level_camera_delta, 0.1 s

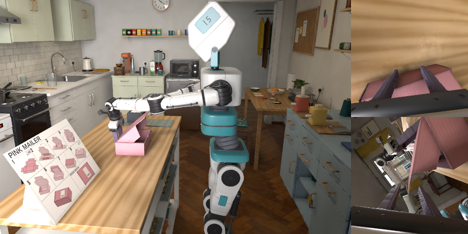R -163 436 1673, -8 0 -100, 65 76 -5, 55. L -334 598 1570, 3 94 34, 8 -34 94, 70. Base. Camera 640, 0 28 96, 100 0 0

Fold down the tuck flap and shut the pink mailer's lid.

R499499480499500500500 L500500500500500500500 B500500500
